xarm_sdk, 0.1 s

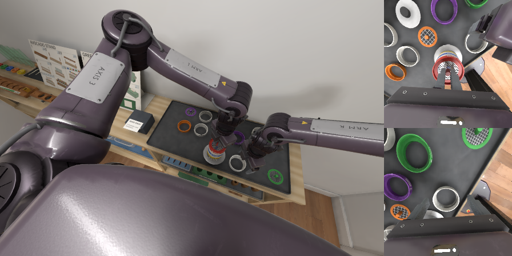R 390 -143 70, 0 0 -100, -87 -50 0, 95. L 403 -2 140, 0 0 -100, -71 -71 0, 12. Base. Camera 121 23 672, 50 19 -84, 35 -94 0
right.set_servo_cartesian([390.0, -143.1, 69.7, 179.9, -0.1, -60.2])
right.set_gripper_position(734)
left.set_servo_cartesian([402.6, -1.8, 140.1, -180.0, 0.1, -45.0])
left.set_gripper_position(91)
base.move(0.0, 0.0, 0.0)

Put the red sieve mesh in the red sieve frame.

right.set_servo_cartesian([389.9, -142.9, 69.8, 179.9, -0.1, -60.2])
left.set_servo_cartesian([402.4, -2.0, 139.5, -180.0, 0.2, -45.0])
left.set_gripper_position(207)
